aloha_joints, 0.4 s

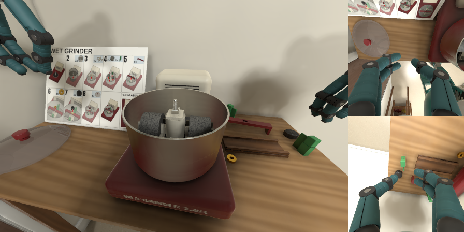R joints 75 96 -74 118 -92 66 129, 413 -385 140, 13 -1 -99, -5 100 -1, 34, tips 0 -26 146, 12 25 147, -12 25 147. L joints 89 75 -63 112 -82 93 -44, 437 243 244, 1 0 -100, -21 -98 0, 22, tips 0 20 146, 12 -19 147, -12 -19 146. Torso joints 466. Base. Head -2 32. Camera 197 -4 276, 85 -4 -53, -4 -100 0
[1.559, 1.303, -1.106, 1.955, -1.429, 1.620, -0.766, 0.17, 0.000, 0.020, 0.146, 0.012, -0.019, 0.147, -0.012, -0.019, 0.146, 1.302, 1.675, -1.299, 2.054, -1.611, 1.150, 2.246, 0.27, 0.000, -0.026, 0.146, 0.012, 0.025, 0.147, -0.012, 0.025, 0.147, 0.466, 0.000, 0.000, 0.000, -0.042, 0.559]

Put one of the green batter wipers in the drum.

[1.563, 1.306, -1.103, 1.959, -1.427, 1.623, -0.763, 0.17, 0.000, 0.021, 0.145, 0.012, -0.019, 0.147, -0.012, -0.019, 0.147, 1.272, 1.648, -1.404, 2.019, -1.690, 1.022, 2.294, 0.27, 0.000, -0.026, 0.145, 0.012, 0.025, 0.146, -0.012, 0.025, 0.146, 0.465, 0.000, 0.000, 0.000, -0.043, 0.558]
